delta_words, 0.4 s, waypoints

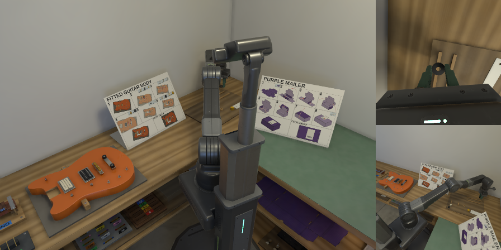R 188 934 1734, 5 100 7, 85 0 -53, 29. Base. Camera 1869, -2 59 81, 100 4 0

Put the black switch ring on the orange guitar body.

R left 40 up 40 near 70 ccw 5 close 29 B500500500
